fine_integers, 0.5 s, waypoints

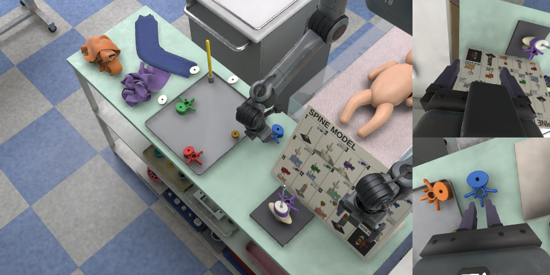R 272 -261 47, -34 3 -94, 9 100 0, 24. L 388 182 236, 0 0 -100, 0 -100 0, 94. Base. Camera 949 312 1504, -31 -42 -85, -73 68 -7
27241,-26141,4652,-1287,-27922,-204,2393,38753,18175,23623,-31416,-2,-2,9400,0,0,0

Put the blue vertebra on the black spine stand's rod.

27249,-26125,1943,-1286,-27952,-230,0,38755,18169,23598,-31417,-1,-1,9400,-12,-11,-3
